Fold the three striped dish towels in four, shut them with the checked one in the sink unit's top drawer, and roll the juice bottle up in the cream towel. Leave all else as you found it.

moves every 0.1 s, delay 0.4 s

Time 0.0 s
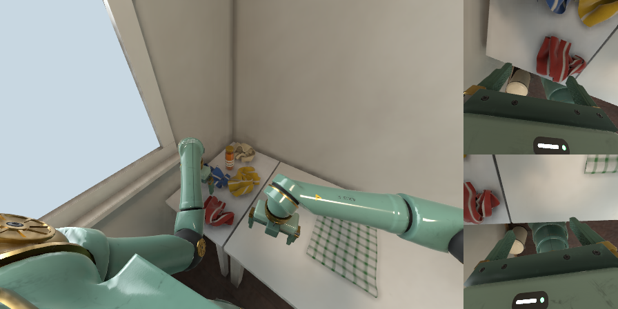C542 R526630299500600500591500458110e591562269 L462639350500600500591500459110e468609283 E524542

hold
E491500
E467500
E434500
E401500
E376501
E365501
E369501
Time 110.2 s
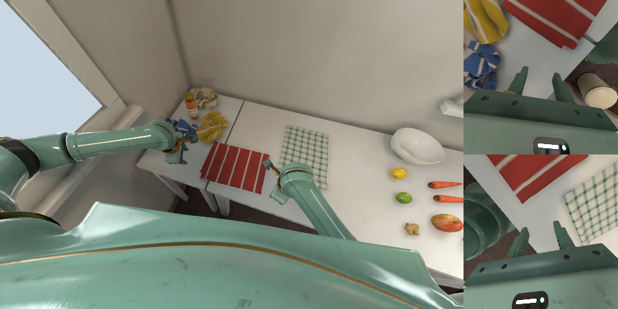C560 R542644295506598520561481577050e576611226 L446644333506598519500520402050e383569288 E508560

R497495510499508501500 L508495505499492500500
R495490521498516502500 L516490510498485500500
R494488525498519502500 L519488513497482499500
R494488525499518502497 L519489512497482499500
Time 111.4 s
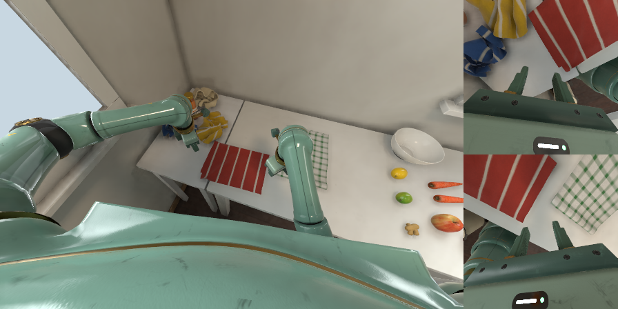C560 R540635310506599510588490546047e553612241 L458635341501599512541511409050e395569299 E508560

R501500499500500501500e547477524
Re543474524
R501499499e538471525
R501499500e532469525 L500499500500500500497e500496502
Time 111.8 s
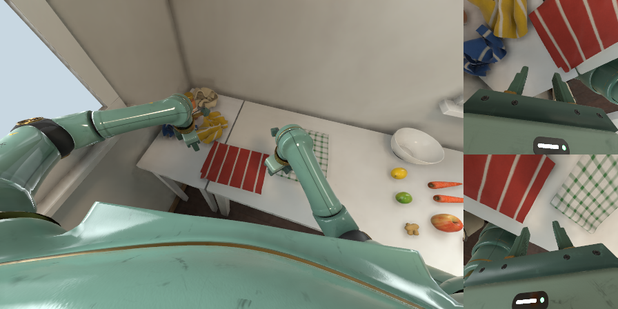C560 R540635311507599511588489546047e572608248 L458635341501599512542511410050e395569300 E508560

R499496507499506501500e519472526 L506496504499494500500
R496491516498514502500e503480525 L514491509498487499500
R495488523498517503500 L519488511497483499500
R494488524499518503500 L519488512497482499500
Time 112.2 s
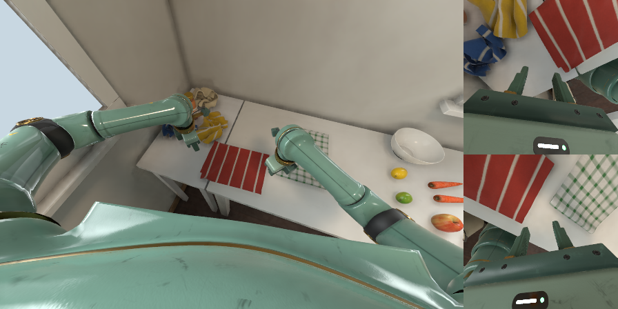C560 R540635311507599511588489546047e589598258 L458635341501599512542511410050e395569300 E508560

R494488524499518503500 L519488512498482500500
R494487523499518503500 L519488512498482500500
R494487523499518502500 L520488511498482499500
R494488524499518502497 L520488511497482499497
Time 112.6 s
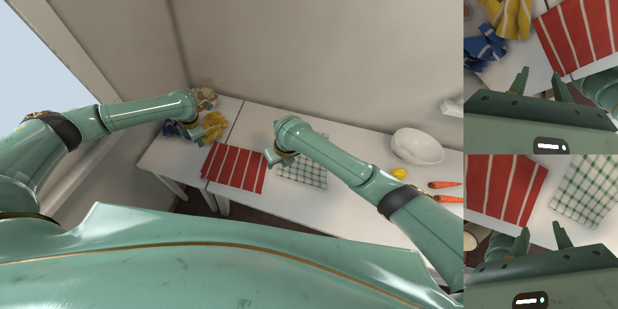C560 R539632317506600508595492531047e592589269 L463632344501600510555508417047e401568304 E508560

R494488524499518502500 L519488512497482499497
R494488523499518503500 L519488512498482499500
R494488523499518503500 L519488511498482499500
R494488522499517502500e484490514 L518488510498483499500
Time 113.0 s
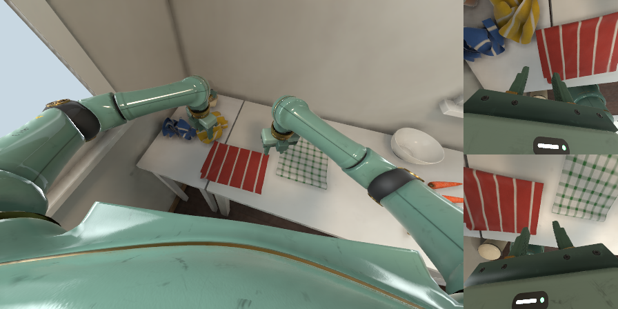C560 R536627327504600504600496504047e587584277 L472627349499600506576504435047e410565310 E508560

R496491515499511501500 L512492507499489500500
R498496506 L505496503500495500500
hold
R500500499501500500500
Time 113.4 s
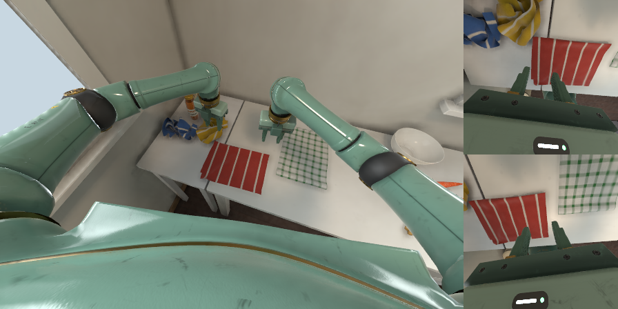C560 R534623336501600501598499480044e582579284 L479623354500600502589501455044e420562314 E508560

R500500499
hold
R500502500e503500502 L500503500
R500508500e507500505 L500508500e500508502
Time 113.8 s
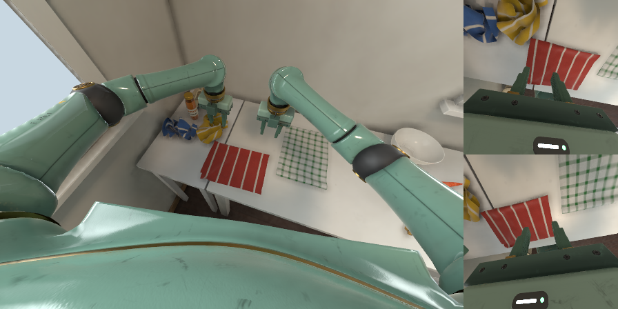C560 R533620342500600499595500468044e578577287 L483620356500600500595500468044e424560316 E508560

R500515500e509504506 L500515500e499513503
R500520500e509508507 L500520500e498518503
R500525500e508512506 L500525499499500500500e499522503
R500525500e507514506 L500525499e499522504
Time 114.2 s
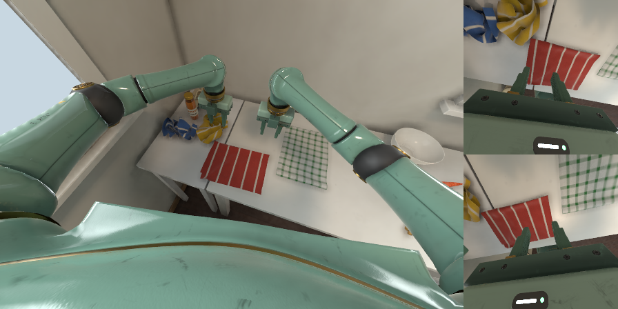C560 R533620341500600500595500467044e579577287 L483620356500600500595500468044e424560316 E508560

R501520500e507515506 L500521500e498520504
R500519499e506515506 L500520500e497520505
R500520499e506515506 L500520499e497521505
R500521500e506516506 L500521499e497521505
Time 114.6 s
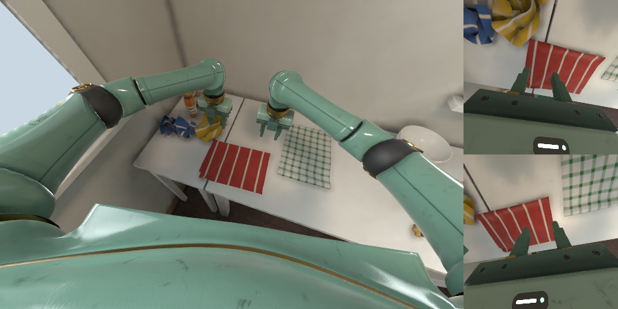C560 R532623339500600500595500468044e582573287 L483622354500600500595500468044e423561315 E508560

R500520500e505516507 L500520500e497520505
R500519499e505516507 L500519500e497519506
R500520500e505515507 L500520499e497520506
R500520500e505515507 L500520499e497520506
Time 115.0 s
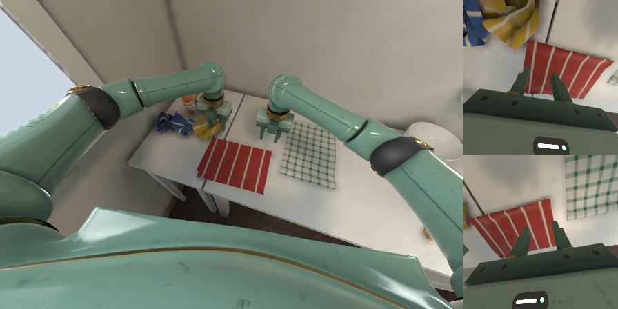C560 R532623337500600500595500468044e585572288 L483623352500600499595500468044e422562314 E508560

R500519500e506515507 L500520500e497520506
R500518499e506514508 L499518500e496519506
R500520499e506513508 L499519499e496519507
R500518500e506511509 L500518499e496517507
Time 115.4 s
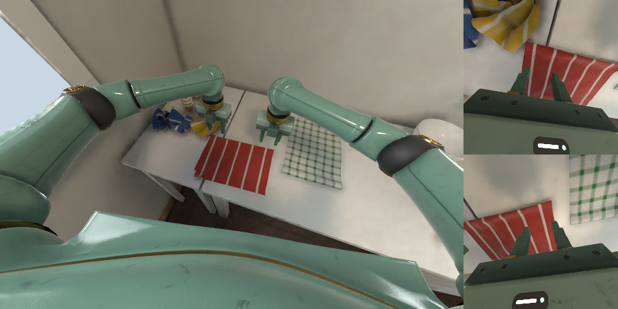C560 R531623333500600500595500468044e587569287 L482623348500600499595500468044e420561313 E508560

R500513500e507508510 L501513500e496514508
Re506502508 L500507500e497508506
L499501500501500500500e498501503
L500498499
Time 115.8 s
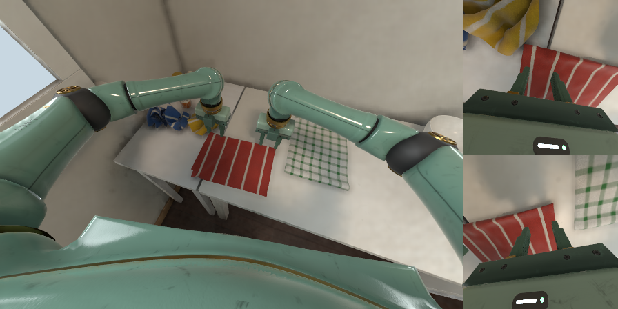C560 R531622330500600500595500468044e589566286 L481622345500600499595500468044e418560312 E508560

hold
hold
hold
R500509499 L500508500
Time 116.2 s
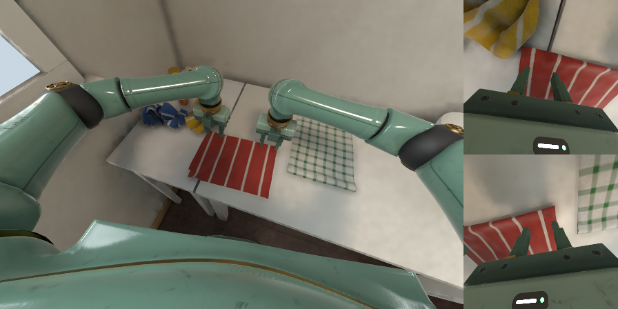C560 R530619327500600500595500468044e591561286 L481619342500600500595500468044e416557311 E508560

R500517499 L500517499
R500521500 L500521500
R500520500 L499520500
R500514499 L499513499
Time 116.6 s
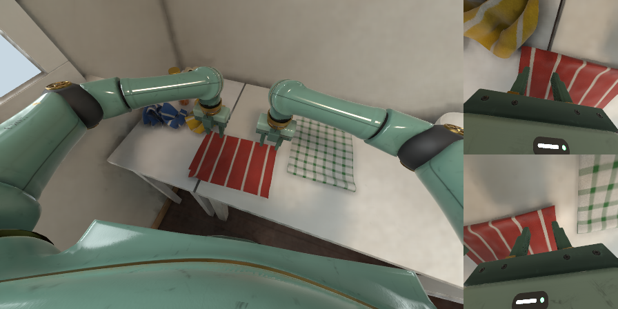C560 R530620327500600500595500468044e590561286 L481620342500600500595500468044e416557311 E508560

R500507499 L500507499
R500504500 L500504500
R500504500 L500504500
hold
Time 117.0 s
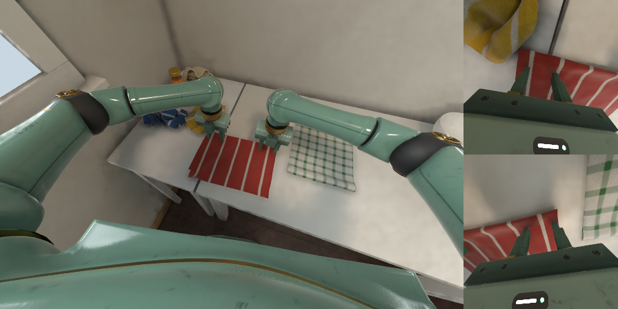C560 R530628327500600500595500468044e589566285 L481628342500600500595500468044e417562310 E508560

hold
hold
R501502501 L501502502
R501502502 L502502505
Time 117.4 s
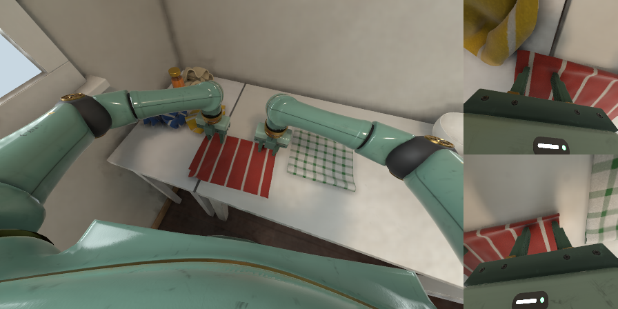C560 R530630327500600500595500468044e589567285 L481630342500600500595500468044e417563310 E508560

R502502503 L502502507
R502502504 L502502507
R502502504 L502502507
R502502504 L502501507
R502501504 L502501507
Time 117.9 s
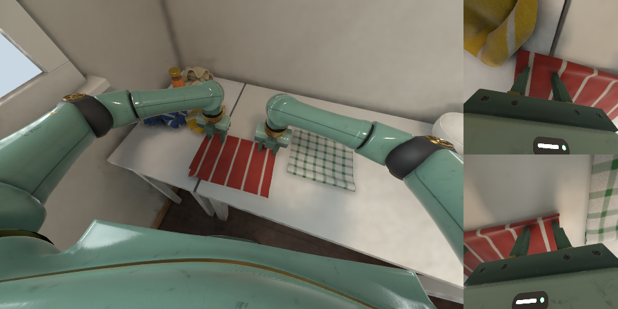C560 R531630328500600500595500468044e589567285 L481630343500600500595500468044e419563311 E508560

R501501504 L502501506
hold
L501501502
hold
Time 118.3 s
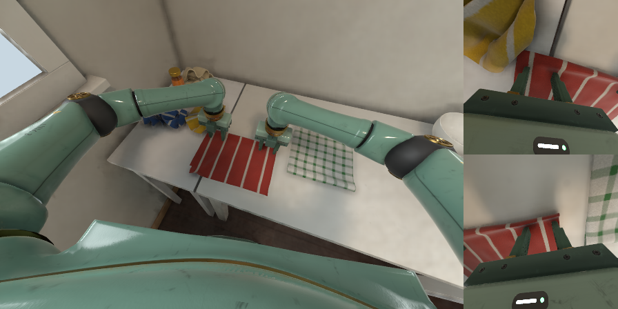C560 R531630329500600500595500468044e588567285 L482630346500600500595500468044e421563311 E508560

hold
R498493497 L500501500
R494485494
R489482493
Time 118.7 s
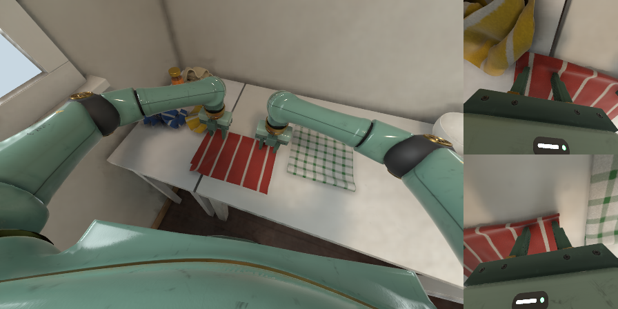C560 R531630330500600500595500468044e588567285 L483630348500600500595500468044e422563311 E508560

R484484492
R475488492502500503500
R467492491505500506500
R461496490506500507500
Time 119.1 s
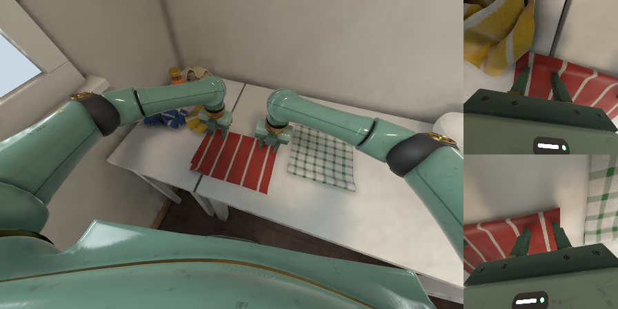C560 R530627329500600500595500468044e588566286 L483630348500600500595500468044e422563311 E508560

R457497489506500507500
R455498489506500508500
R455498489506500508500
R455498489506500507500
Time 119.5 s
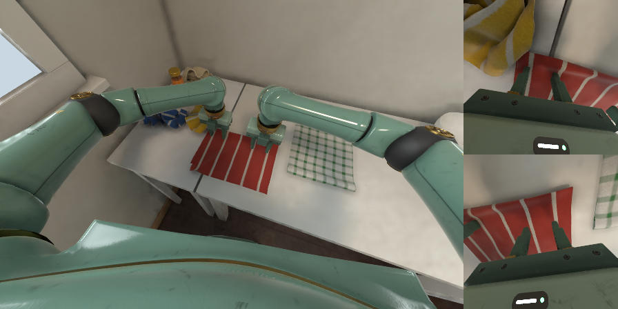C560 R520622325496600504594505468044e586564288 L483630348500600500595500468044e422563311 E508560

R455498489506500507500
R455498491506500508500
R456499494505500507500
R453501496503499505500
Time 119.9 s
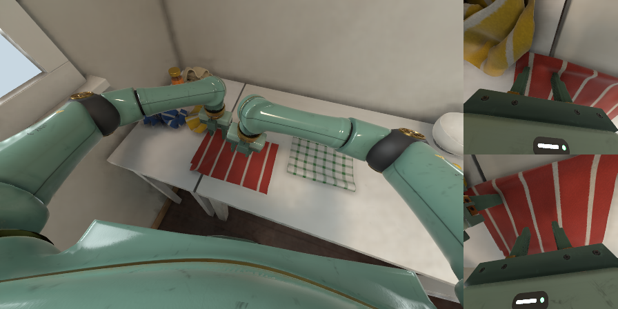C560 R501621321485598512593518468044e578568289 L483630348500600500595500468044e422563311 E508560

R455504502502499500500
R459507506
R455507508
R457507513
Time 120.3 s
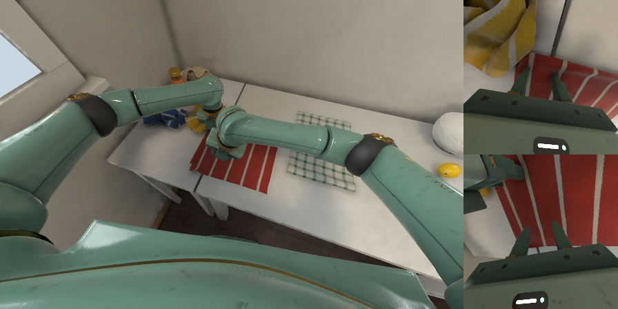C560 R483620317474594520590532469044e567572289 L482630348503600500594497465044e420563311 E508560

R462507510
R477504505
hold
R501500501
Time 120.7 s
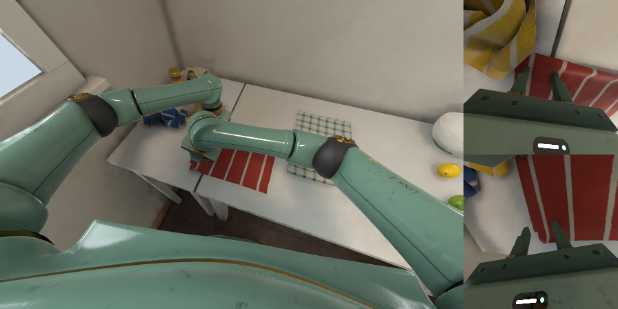C560 R464623319472593523589535470044e550573289 L483630348503600498594496465044e421563311 E508560

hold
R500501500
R499505500
R498508500
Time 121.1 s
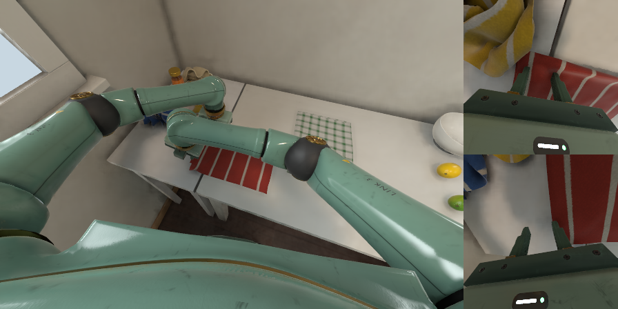C560 R453625322473594521590532470044e537572288 L483630348500600500595500467044e422563311 E508560

R498510501
R499509501
R500507500
hold
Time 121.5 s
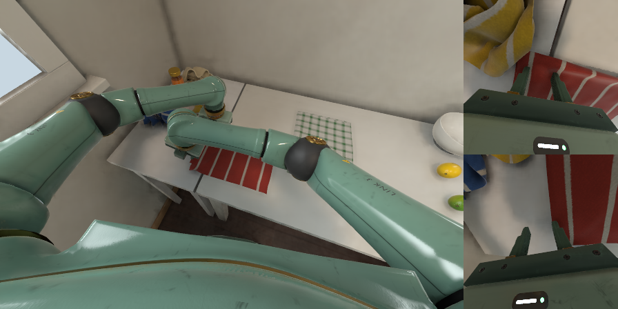C560 R453625322473594521590532470044e537572288 L483630348500600500595500468044e422563311 E508560

hold
R500507500
L500501501
L501501503
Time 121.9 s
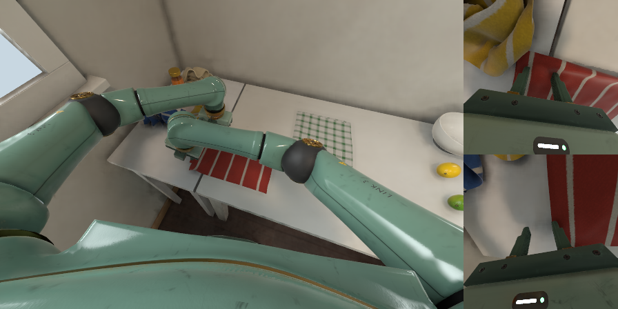C560 R452628323474594521590532471043e535573287 L483630348500600500595500468044e422563311 E508560

L502501506
L502501507
L501501507
L501501507
L502501507
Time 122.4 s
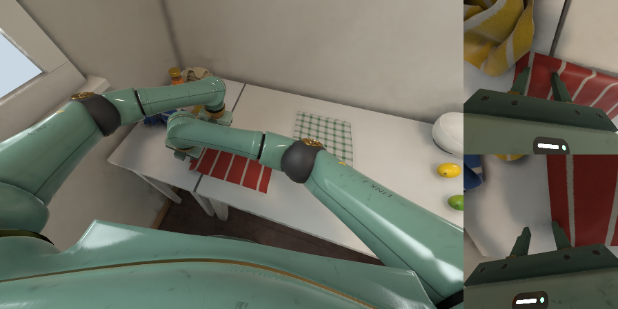C560 R452628323474594521590531471043e535573287 L483630348500600500595500468044e422563312 E508560

L502501507
L501501505
L500501503
hold
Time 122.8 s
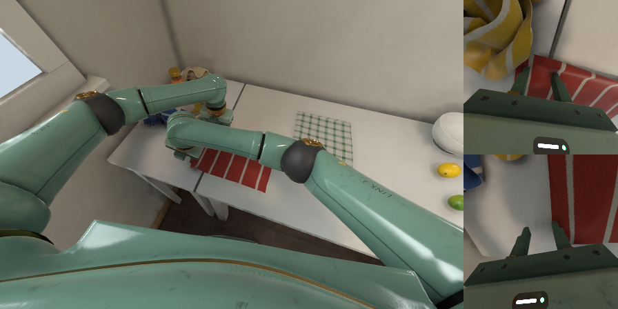C560 R452628323474594521590531471043e535573287 L484630351500600500595500468044e425563312 E508560

hold
hold
R500501500 L499496501
R501495500 L498490501
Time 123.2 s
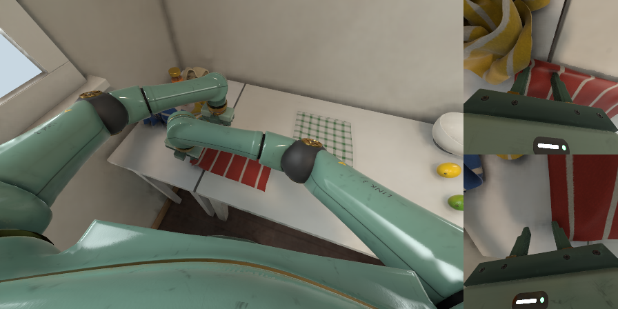C560 R452628323474594521590531471043e535573287 L485630353500600500595500468044e426563312 E508560

R503490499 L497487502
R505488498500500500500 L496488501
R508492497499500494500 L494490500499501500500
R511497497498501489500 L490493501
R513500496497501486500 L487495502498500501500
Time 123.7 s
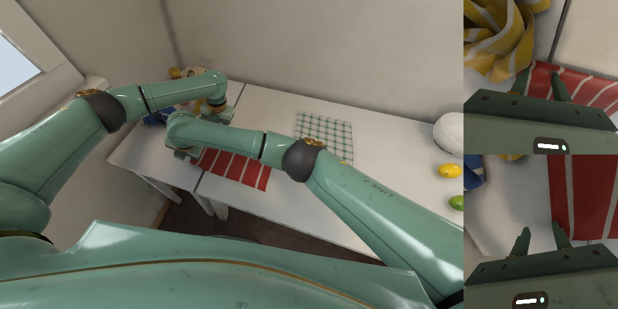C560 R453626322474594521590532470044e536572287 L484627352500600500595500468044e426562312 E508560

R515501495497501485500 L486496501
R515501495497501485500 L487497502498500501500
R514501496497502486500 L487497502
R508501497498501492500 L492498501499500500500
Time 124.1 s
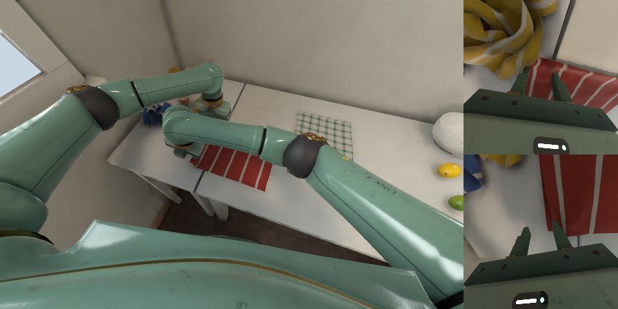C560 R457624321484597520593522469044e535570288 L481624353500600499594500467044e423559312 E508560

R503500498499500497500
hold
hold
hold
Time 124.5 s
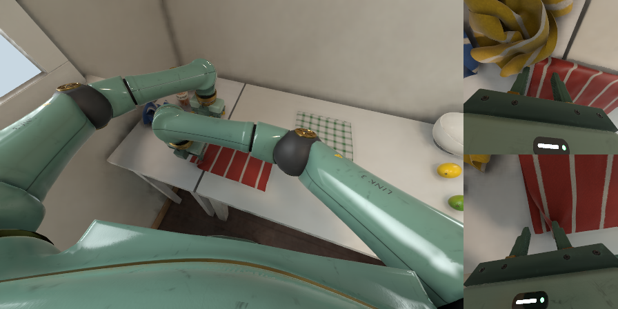C560 R463624320504599515594501467044e530566288 L475622354499600497594500467044e420558312 E508560

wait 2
R495501501501500504500
R490502502503499509500
R488503503503499510500
R488502502503499511500
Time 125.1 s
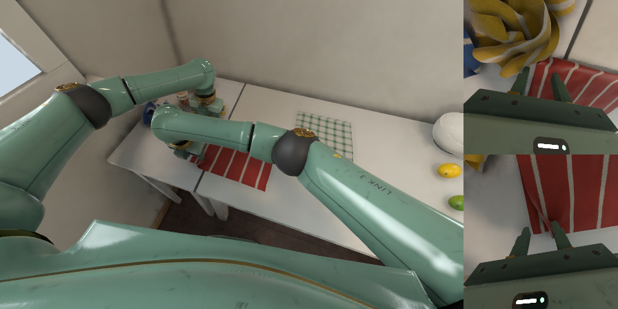C560 R463624319505599515594500467044e529566288 L475622354499600496594500467044e419558312 E508560

R488502503503499511500
R488502503503499511500
R489501502502499509500
R490500502502499507500
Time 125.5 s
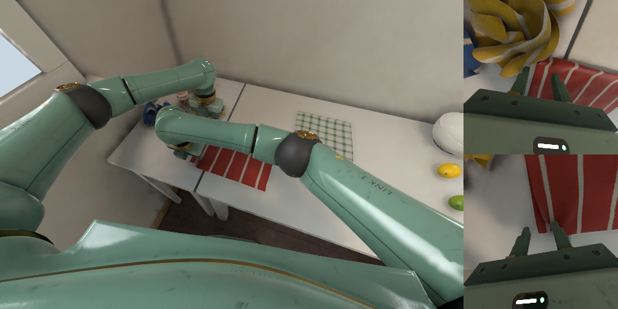C560 R459625320495598518594510468044e531568288 L475622354499600496594500467044e419558312 E508560

R490500502502500507500
R490500502502500507500
R491500502502499507500
R491499502502499506500
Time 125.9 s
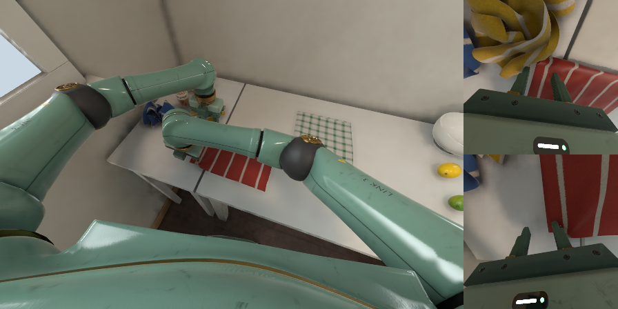C560 R455626322482596521592524470044e534571287 L475622354499600496594500467044e419558312 E508560

R494499501501500504500
R498500500
hold
hold
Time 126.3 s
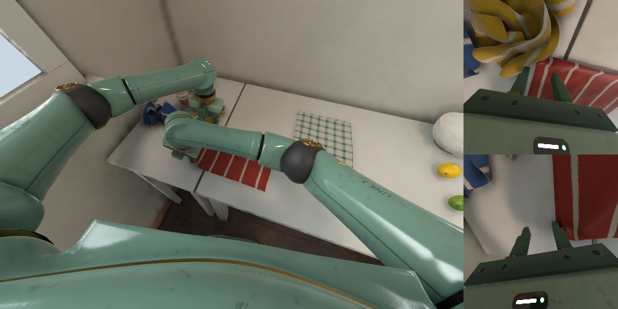C560 R450626323471593523589535471044e535573287 L475622354499600496594500467044e419558312 E508560

hold
hold
R503491499500500499500
R505482498500500498496
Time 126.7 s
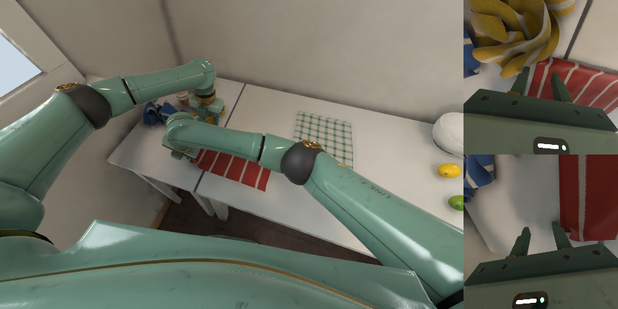C560 R449626323468591524588539472044e535574286 L475623354499600496594500467044e419558312 E508560

R506478498500500498500e504487509
R506480498499500497500
R511488497498501493500
R517497495497502489500
R520501495496503487500
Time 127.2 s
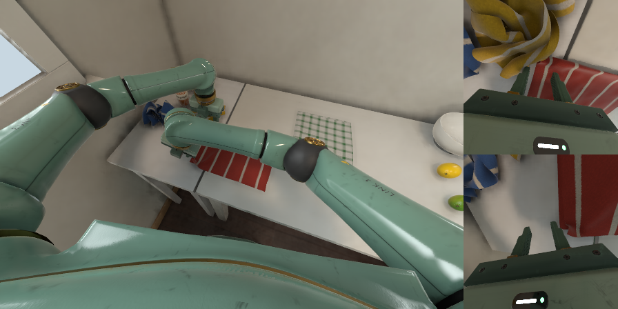C560 R450621323469592524588537472040e536572287 L475623354499600496594500467044e419558312 E508560

R520502495496503486497
R520502495496503486500
R519503495496502487500 L500500499
R513509496497502490500 L501504499499501498500
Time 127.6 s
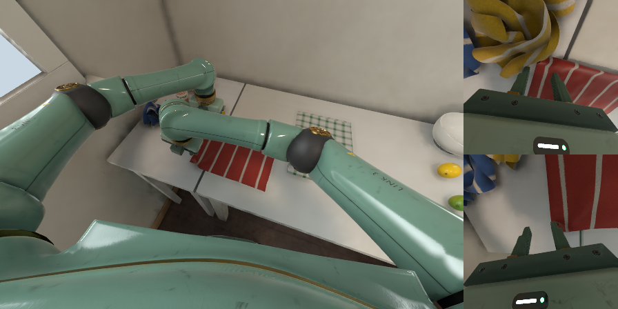C560 R456618321480596522591526469040e537567290 L475623354499600496594500467044e419558312 E508560

R505515498497503493500 L502508499499503496496
R501519499497503495500 L502510499499503495500
R500518499497503496500 L502509499499503496500
R501514499 L502509499
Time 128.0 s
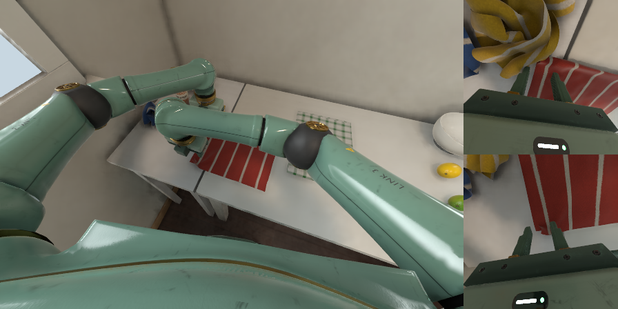C560 R464619320500599517593506465037e534564291 L475623354499600496594500467044e419558312 E508560

R500510500500500499500 L501509499500501499500
R500508500 L501509499
R500507499 L500509499
R500504499 L500506499
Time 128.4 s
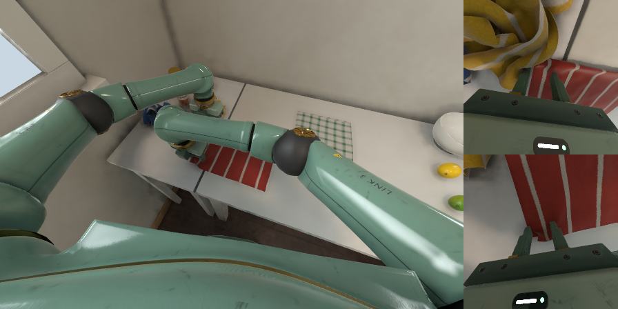C560 R465627319507599512592498460037e529566288 L476627354505600494593493463040e419561311 E508560

hold
hold
L500497498500500503500
L501489498501500505496
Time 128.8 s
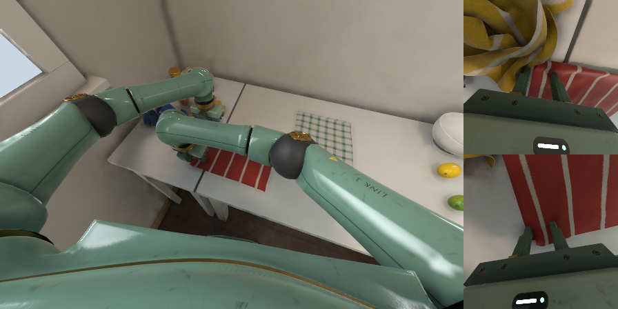C560 R465630320508599512592498460037e528567287 L476630354505600495592493462039e420563311 E508560

L503489498501500504500
L502495497500500501494
L503500496
L502501496
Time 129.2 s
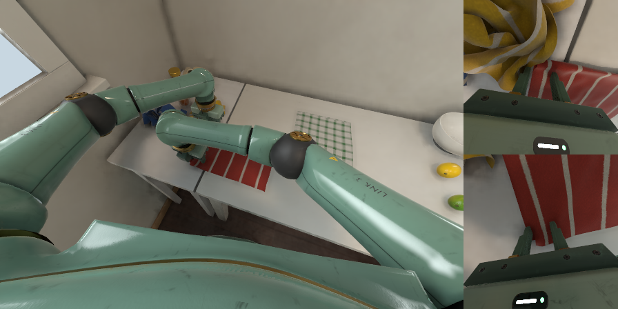C560 R464630319507599512592498461036e528567287 L476629354502600496593497462040e420563311 E508560

L502504497
L500507499
L500508500
L500507500
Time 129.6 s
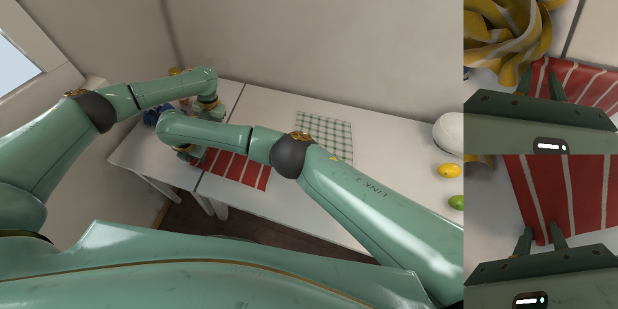C560 R464630319507599512592498461036e528567287 L478627352500600496593498462032e421561312 E508560

L500504500
L500503500500500501497
L500503500500500500496
hold
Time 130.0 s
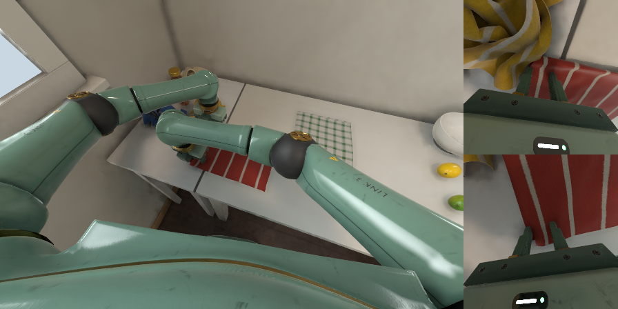C560 R464630319507599512592498461036e528567287 L478629352500600496593498462032e421563311 E508560

L500503500500501500503
hold
L499503500499500500500
hold
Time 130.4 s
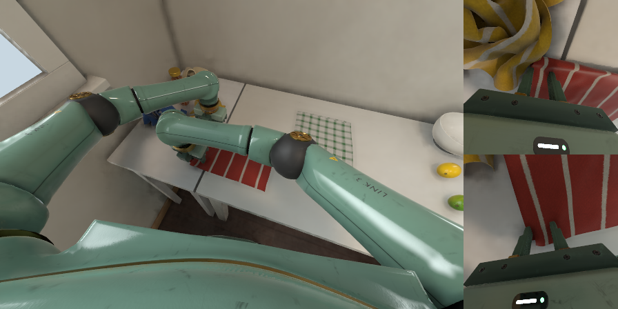C560 R464630320507599512592498461037e528567287 L478630352500600496593499463029e421563311 E508560

hold
R502503499499500499495 L500503500500500500495
R503503499499500499490 L501503499500500500490
hold
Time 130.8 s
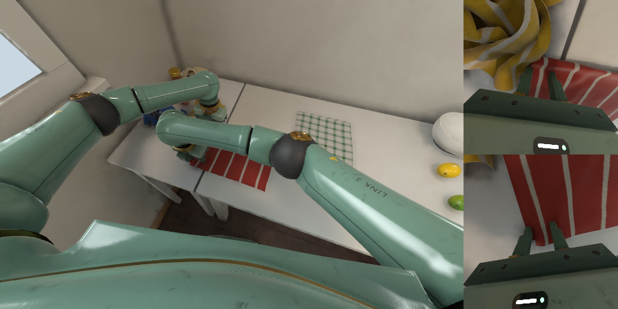C560 R464630320507599513592498460037e528567287 L478630352499600496593499462032e422563311 E508560

R504503500500500500491 L502502499499500499495
R504503499 L502502498
R504503499500500499494 L503502499500500500494
R504503499 L502502499
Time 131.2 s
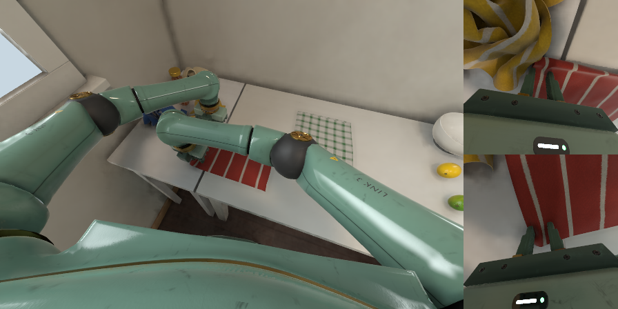C560 R465630319507599512592498461027e528567287 L478630352499600497593500462022e422563311 E508560

R504503499500500499494 L502502499500500500493
R504502499500500500494 L503502499500500500493
R503502499 L503502499
hold
